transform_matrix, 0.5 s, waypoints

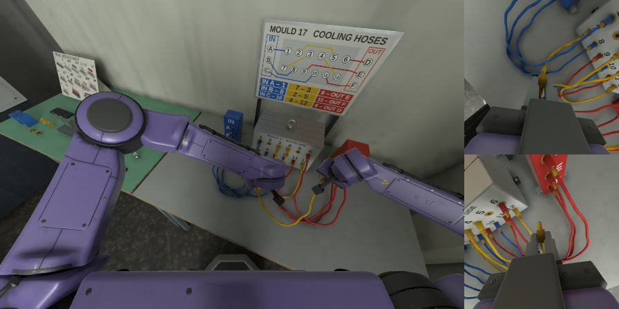R 419 -353 1022, 36 -21 -91, -68 -72 -11, 15. L 417 -79 1009, 41 8 -91, 41 -91 10, 15. Base. Head 0 52. Camera 125 -1 1538, 62 0 -79, 0 -100 0
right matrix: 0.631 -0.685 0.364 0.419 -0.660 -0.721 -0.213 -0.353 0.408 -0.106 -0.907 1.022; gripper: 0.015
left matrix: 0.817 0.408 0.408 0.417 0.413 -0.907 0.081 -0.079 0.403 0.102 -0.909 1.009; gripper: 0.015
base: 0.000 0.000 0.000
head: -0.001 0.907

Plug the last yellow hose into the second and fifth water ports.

right matrix: 0.815 -0.377 0.439 0.506 -0.415 -0.910 -0.010 -0.284 0.403 -0.174 -0.898 0.998; gripper: 0.000
left matrix: 0.907 -0.205 0.368 0.530 -0.125 -0.965 -0.231 -0.134 0.403 0.164 -0.901 0.995; gripper: 0.000
head: 0.002 0.905
